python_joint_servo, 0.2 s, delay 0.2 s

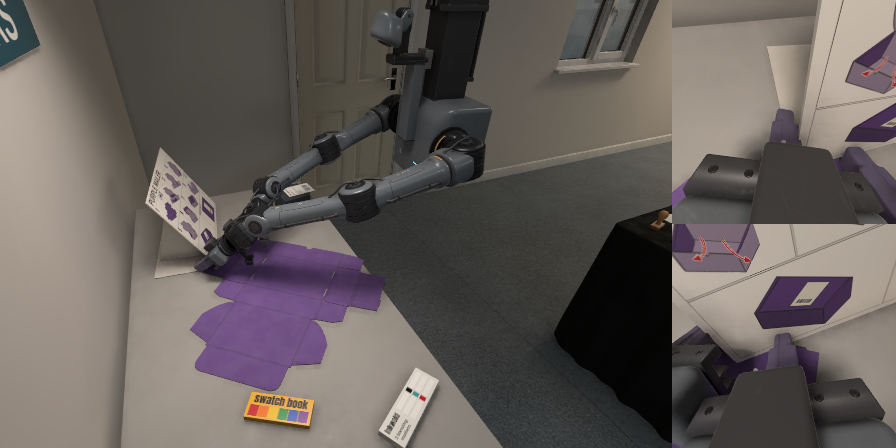R joints 72 -13 -78 28 -34 -49 108, 763 37 23, 70 -14 -70, -19 -98 0, 0. L joints 80 13 -103 42 -24 -6 102, 823 112 20, 72 -24 -65, -31 -95 1, 0. Torso joints 298. Base. Camera 660 1065 760, -24 -80 -55, -96 27 2
right.servo_j([1.262, -0.221, -1.356, 0.485, -0.600, -0.855, 1.892])
right.gripper.move(0.000)
left.servo_j([1.392, 0.231, -1.805, 0.739, -0.417, -0.112, 1.786])
left.gripper.move(0.000)
torso.move(0.298)
base.move(0.000, 0.000, 0.000)

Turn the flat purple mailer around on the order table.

right.servo_j([1.260, -0.247, -1.351, 0.437, -0.587, -0.821, 1.861])
left.servo_j([1.392, 0.229, -1.809, 0.779, -0.421, -0.145, 1.791])
left.gripper.move(0.005)
